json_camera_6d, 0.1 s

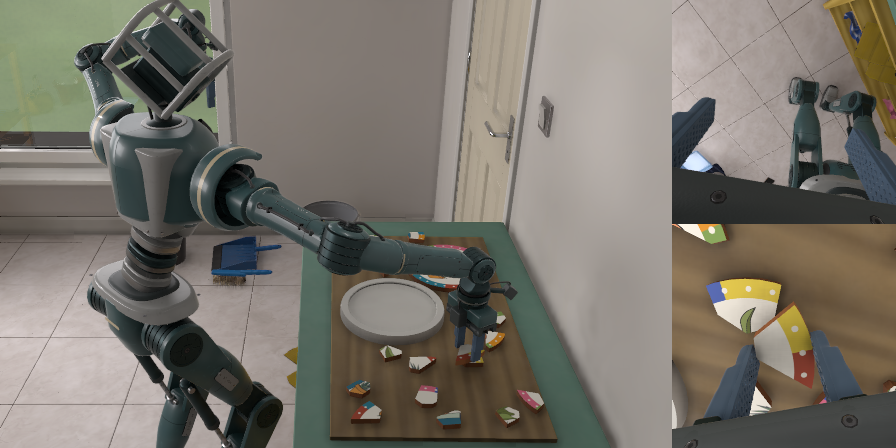R 284 269 1559, 0 89 46, 48 40 -78, 45. L -385 -352 2020, -1 89 46, 71 33 -62, 110. Base. Camera 1033, 1 -89 -47
{"right": {"position": [0.284, 0.269, 1.559], "rotation": [0.877, -0.218, 0.428, 0.480, 0.404, -0.779], "gripper": 0.045}, "left": {"position": [-0.385, -0.352, 2.020], "rotation": [0.705, -0.324, 0.632, 0.710, 0.329, -0.623], "gripper": 0.110}, "base": [0.000, 0.000, 0.000]}

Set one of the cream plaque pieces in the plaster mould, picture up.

{"right": {"position": [0.247, 0.240, 1.611], "rotation": [0.836, -0.247, 0.491, 0.549, 0.387, -0.740], "gripper": 0.037}, "left": {"position": [-0.385, -0.351, 2.020], "rotation": [0.705, -0.323, 0.631, 0.709, 0.329, -0.624], "gripper": 0.110}, "base": [0.000, 0.000, 0.000]}
